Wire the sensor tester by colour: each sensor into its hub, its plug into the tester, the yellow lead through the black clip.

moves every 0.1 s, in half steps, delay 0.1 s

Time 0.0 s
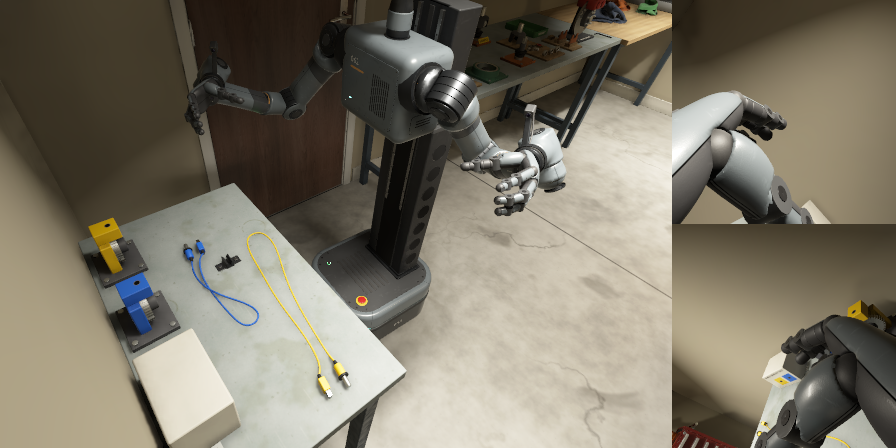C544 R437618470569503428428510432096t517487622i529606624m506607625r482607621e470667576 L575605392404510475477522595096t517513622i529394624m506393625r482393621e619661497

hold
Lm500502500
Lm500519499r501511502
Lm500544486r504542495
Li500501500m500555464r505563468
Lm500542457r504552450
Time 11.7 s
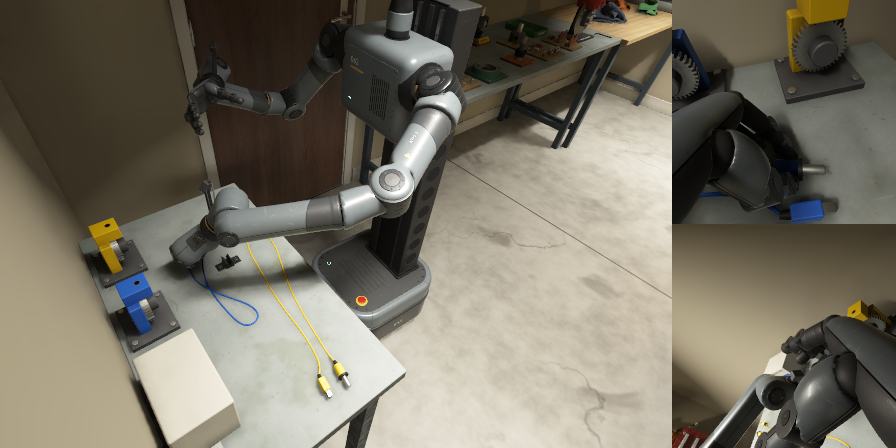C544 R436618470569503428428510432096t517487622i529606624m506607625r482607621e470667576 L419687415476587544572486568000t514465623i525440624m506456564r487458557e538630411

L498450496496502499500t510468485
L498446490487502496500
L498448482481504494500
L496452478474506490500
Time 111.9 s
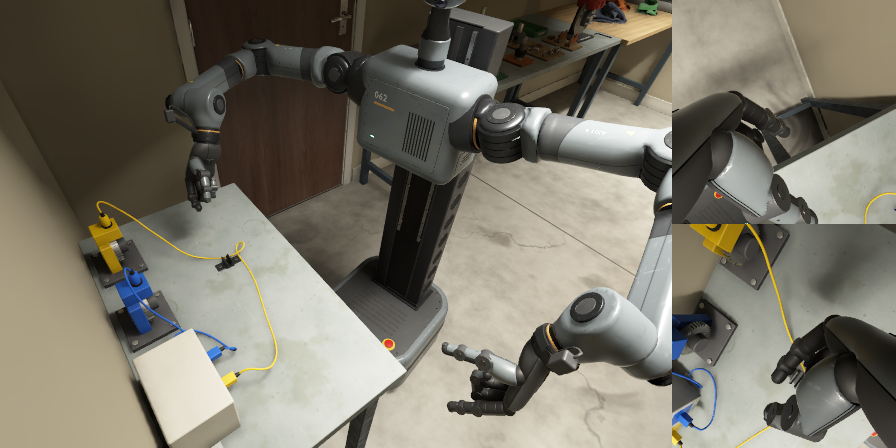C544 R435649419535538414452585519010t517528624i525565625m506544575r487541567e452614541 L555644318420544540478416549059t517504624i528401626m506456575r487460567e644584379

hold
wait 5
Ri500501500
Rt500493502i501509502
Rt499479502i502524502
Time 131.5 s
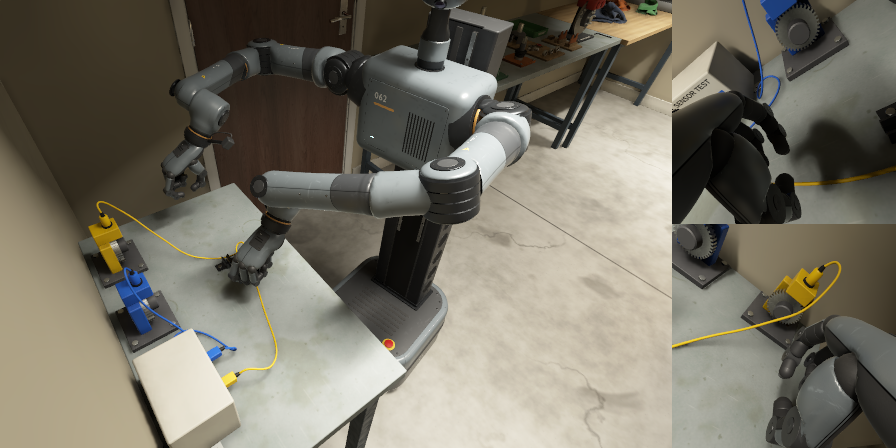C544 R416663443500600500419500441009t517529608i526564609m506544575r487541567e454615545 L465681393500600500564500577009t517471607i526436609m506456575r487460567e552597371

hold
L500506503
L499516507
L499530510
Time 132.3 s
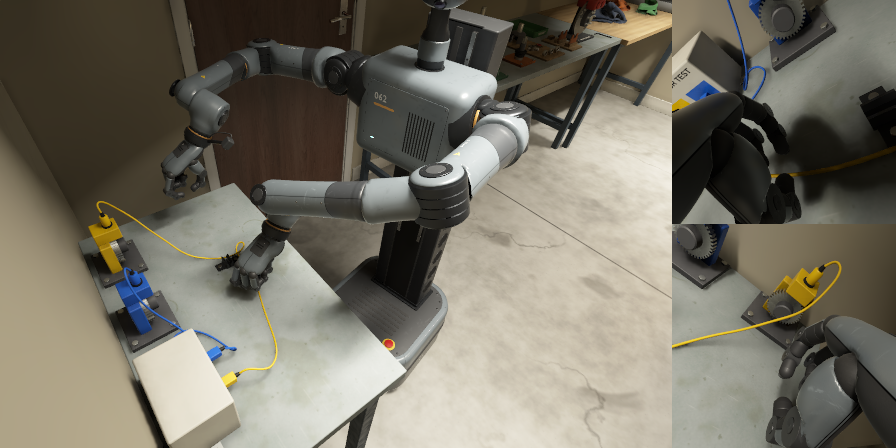C544 R416663443500600500419500441009t517529608i526564609m506544575r487541567e454615545 L464689395500600500564500577009t517471607i526436609m506456575r487460567e550601372

L501514501
L501506499
hold
L500500500
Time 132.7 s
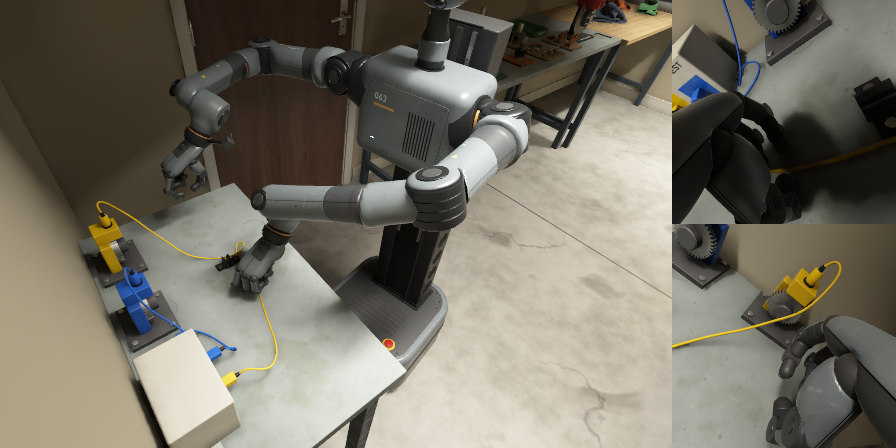C544 R416663443500600500419500441009t517529608i526564609m506544575r487541567e454615545 L464692395500600500564500577009t517471607i526436609m506456575r487460567e549603373

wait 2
L500502500
hold
L500502500
L500502500
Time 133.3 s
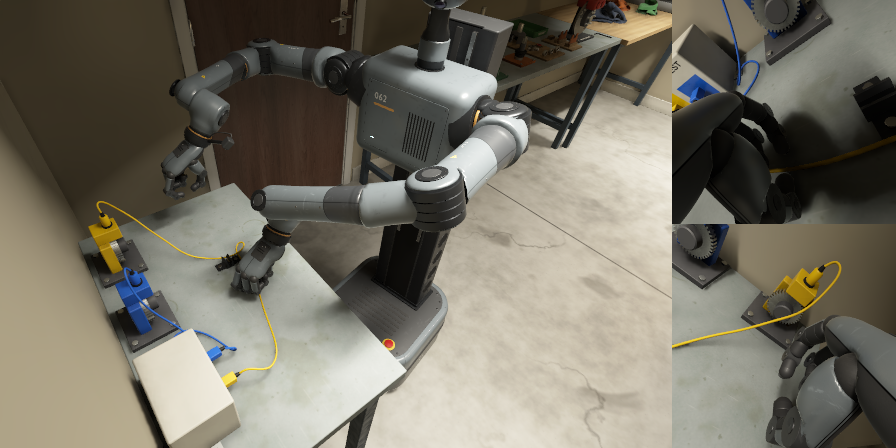C544 R416663443500600500419500441009t517529608i526564609m506544575r487541567e454615545 L464692395500600500564500577009t517471607i526436609m506456575r487460567e549603373

L500504500
hold
L501502499
L501502499t501497500i500503500
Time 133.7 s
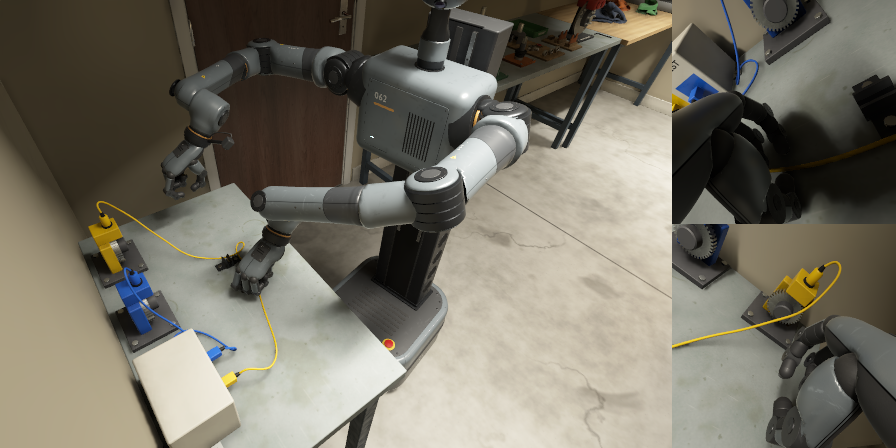C544 R416663443500600500419500441009t517529608i526564609m506544575r487541567e454615545 L464693395500600500564500577009t517471607i526436609m506456575r487460567e549603373

Lt500495500i499505500
hold
L501502501i499505500
L501504501i499505500
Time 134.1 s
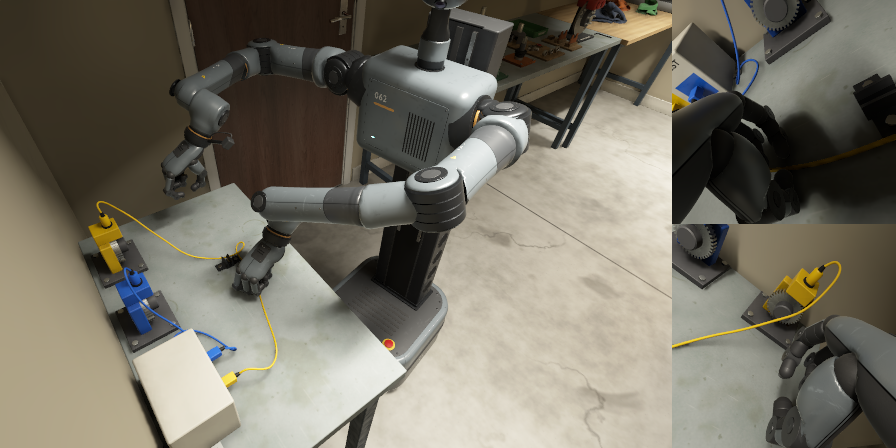C544 R416663443500600500419500441009t517529608i526564609m506544575r487541567e454615545 L464693395500600500564500577002t517467607i525440609m506456575r487460567e549604373

Lt500499500i499505500
L500504500t500498500i499505500
Lt500497500i499505500
Lt500496500
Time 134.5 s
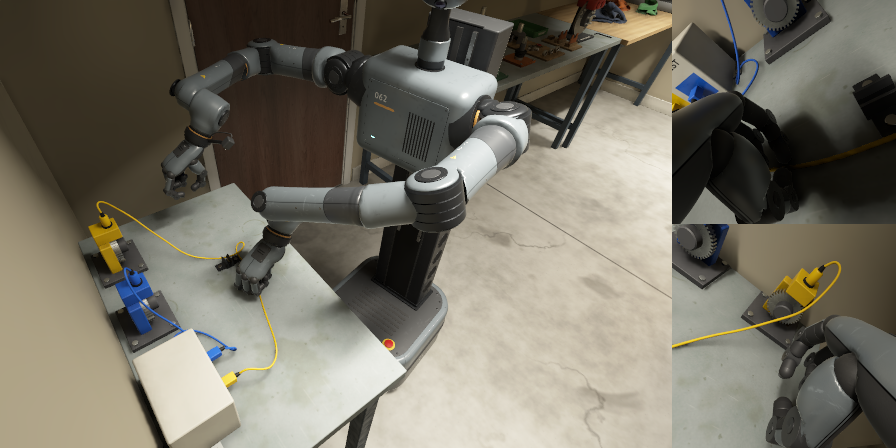C544 R416663443500600500419500441009t517529608i526564609m506544575r487541567e454615545 L464693395500600500564500577000t517465607i525447609m506456575r487460567e549604373

L501506501
Lt500496500
L501504501i499504499
Lt500496501
Lt500499500i500502499
L500506500t501496498i500504497m500500499r500500499
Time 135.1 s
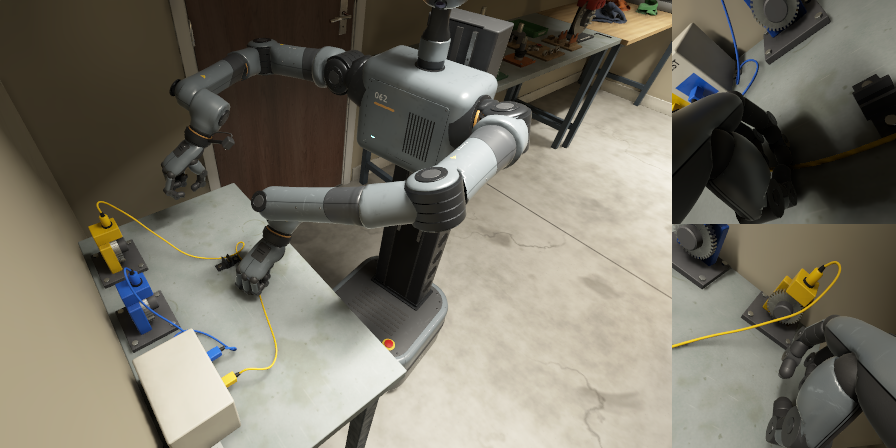C544 R416663443500600500419500441009t517529608i526564609m506544575r487541567e454615545 L464693396500600500564500577000t517462608i524449610m506456575r487460567e549604373

Lt501492496i499508495m500500497r500500497
Lt502489495i499511493
L500504500t502489495m500500497r500500497
Lm500500497r500500497
Lm500500497r500500497
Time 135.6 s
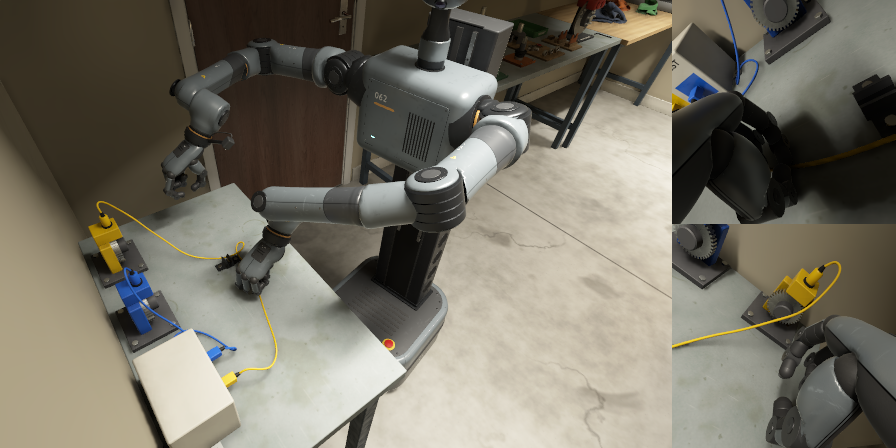C544 R416663443500600500419500441009t517529608i526564609m506544575r487541567e454615545 L464693395500600500564500577000t517462607i524449609m506456571r487460563e549604373

Lm500500497r500500497
Lm500500497r500500497
Lm500500497
Lm500500497r500499498
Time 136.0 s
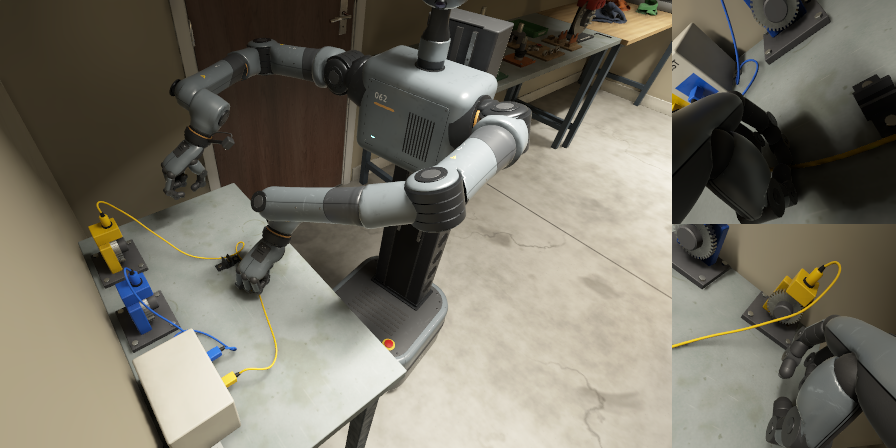C544 R416663443500600500419500441009t517529608i526564609m506544575r487541567e454615545 L464693395500600500564500577000t518462607i524449609m506456567r487460559e549604373

L501500501m500500497r500499498
L501494501m500499498
L500488500m500499498r500499499
L500480500
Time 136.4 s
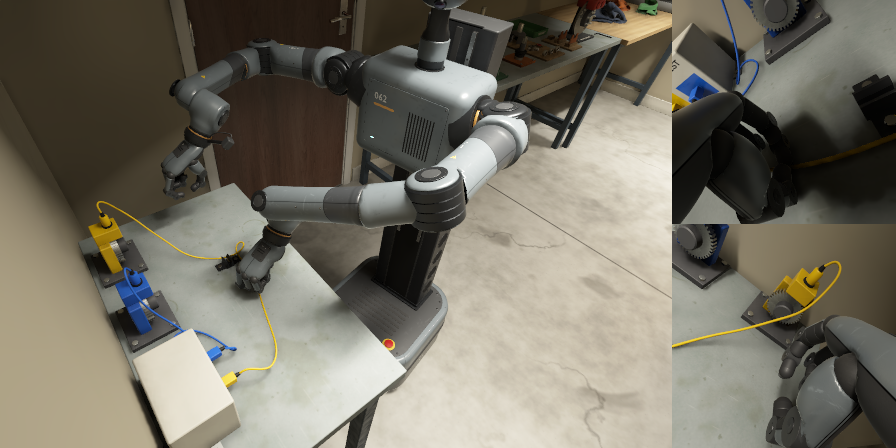C544 R416663443500600500419500441009t517529608i526564609m506544575r487541567e454615545 L464692396500600500564500577000t518461608i524449609m506455564r487459557e549603373

L500478500r500499499
L500478500
L500478500
L500480500
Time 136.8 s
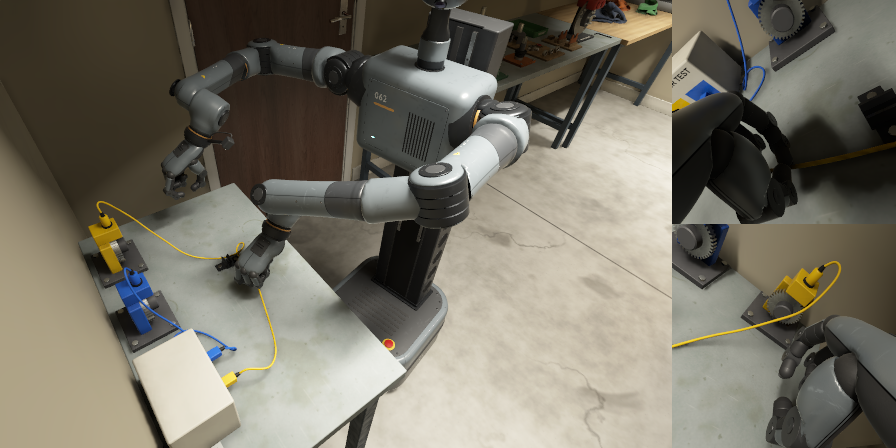C544 R416663443500600500419500441009t517529608i526564609m506544575r487541567e454615545 L464688396500600500564500577000t518461608i524450609m506455563r486457556e549601373

L500486500
hold
hold
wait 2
L511498497500498500500
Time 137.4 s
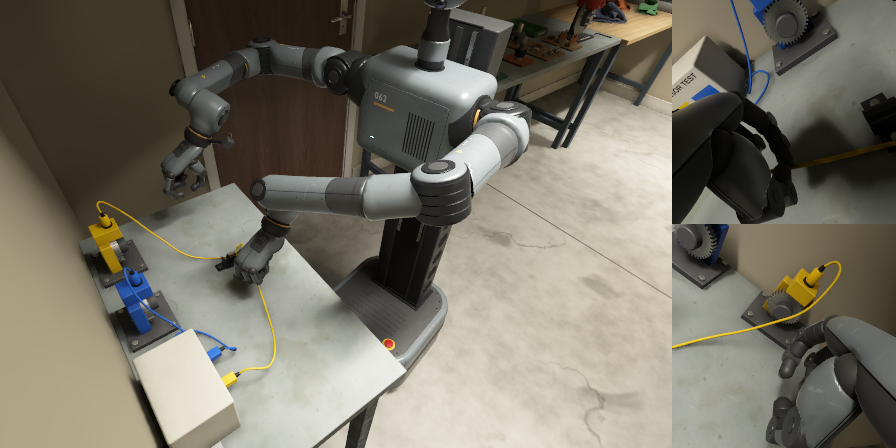C544 R416663443500600500419500441009t517529608i526564609m506544575r487541567e454615545 L464685396500600500564500577000t518461608i524449609m506455563r486457556e550599372

L522496493500496500500
L538494486500492500500
L552492479500490500500
L561488478500490500500
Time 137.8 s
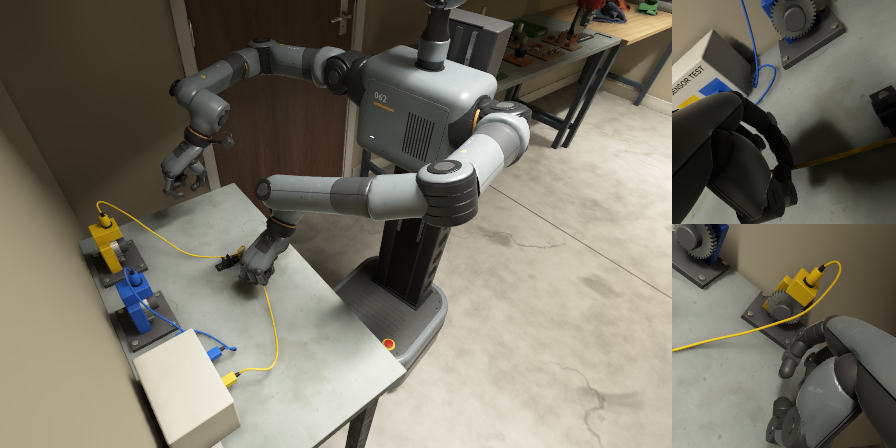C544 R416663443500600500419500441009t517529608i526564609m506544575r487541567e454615545 L468685394500600500562500579000t518461608i524449609m506455563r486457556e553598370

L564488477500488500500
L564488477501488499500
L564488477501488499500
L564488477500488500500
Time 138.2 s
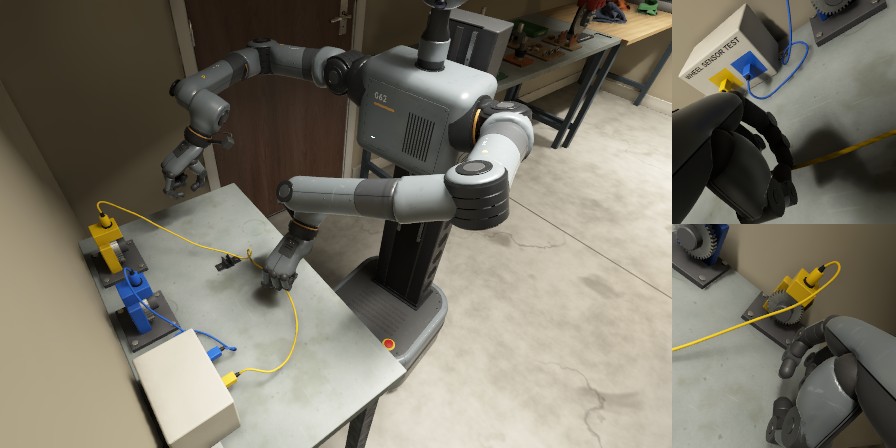C544 R416663443500600500419500441009t517529608i526564609m506544575r487541567e454615545 L482682389500600500555500584000t518461608i524449609m506455563r486457556e562594365

L566488476500488500500
L566488476501488499500
L564488477500488497500
L564490477499488499500
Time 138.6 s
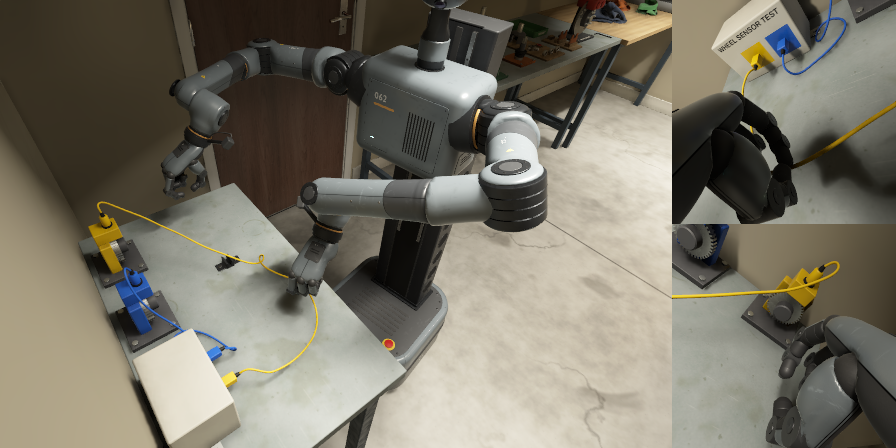C544 R416663443500600500419500441009t517529608i526564609m506544575r487541567e454615545 L496680383499600500547500588000t518461608i524449609m506455563r486457556e574590361

L563490479500488500500
L563490479501488499500
L557490479501488499500
L545492484500492500500
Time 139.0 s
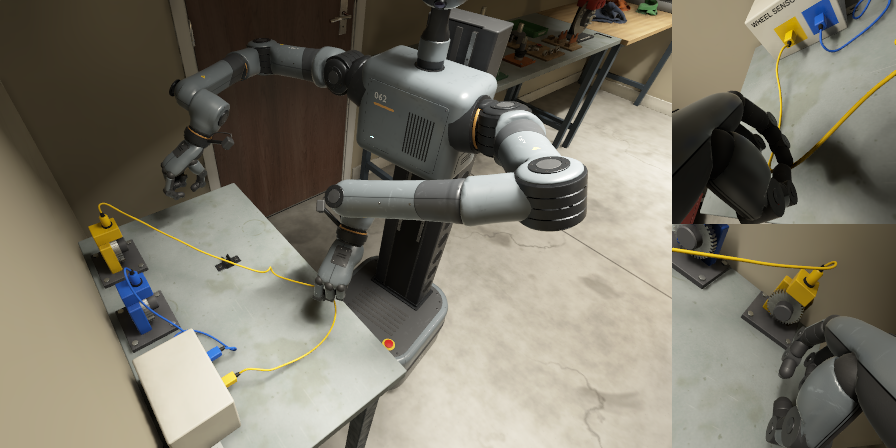C544 R416663443500600500419500441009t517529608i526564609m506544575r487541567e454615545 L509677378500600500539500592000t518461608i524449609m506455563r486457556e586587359

L528494490500494500500
L506498497
L487500502500500497500
L471500505
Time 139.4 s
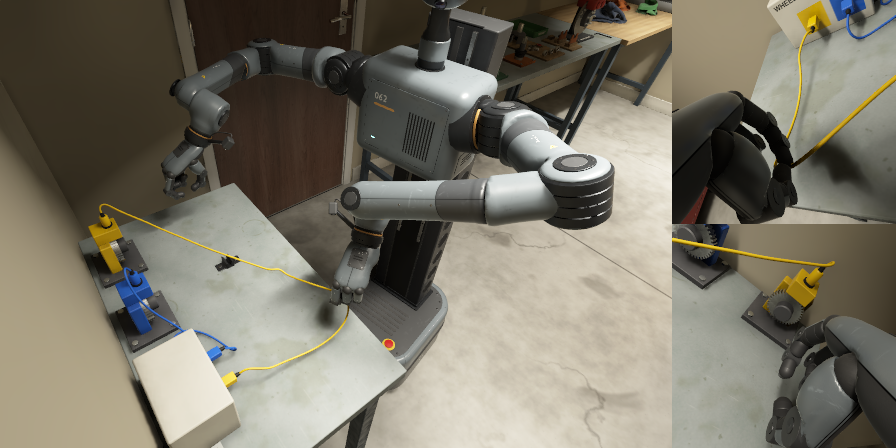C544 R416663443500600500419500441009t517529608i526564609m506544575r487541567e454615545 L515676376499600500535500594000t518461608i524450609m506455563r486457556e592586359

L456500509
L452500511
L455500510
L466500507
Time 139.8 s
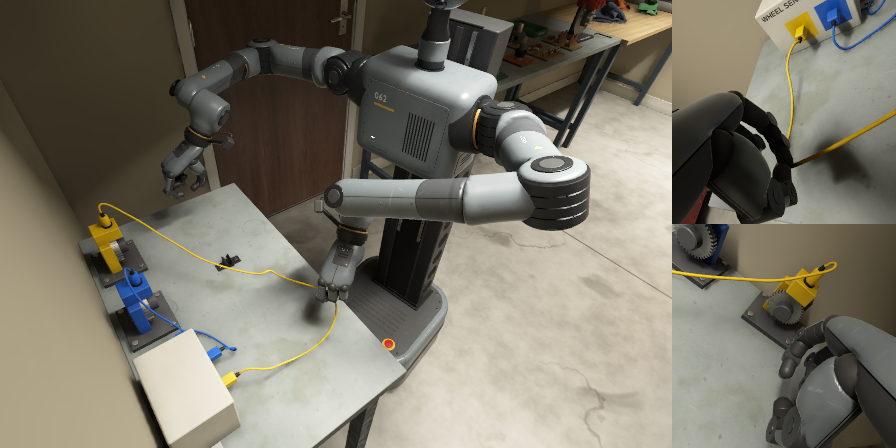C544 R416663443500600500419500441009t517529608i526564609m506544575r487541567e454615545 L507676378501600500535500594000t518461608i524450609m506455563r486457556e584587359

L476498505
L489498503500500503500
hold
hold
